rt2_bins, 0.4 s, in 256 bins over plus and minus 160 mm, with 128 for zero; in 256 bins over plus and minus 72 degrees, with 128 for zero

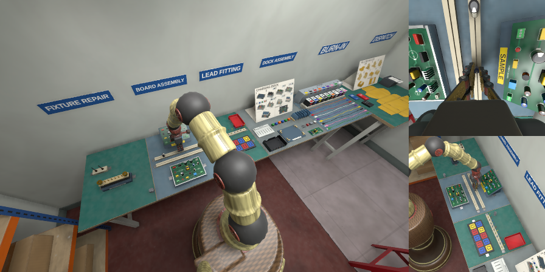R 640 76 847, 0 -1 -100, 100 -6 0, 11. Base. Camera 48 160 1745, 55 -27 -79, -43 -90 0

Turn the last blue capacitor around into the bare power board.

0 115 123 154 127 127 102 240 128 128 128
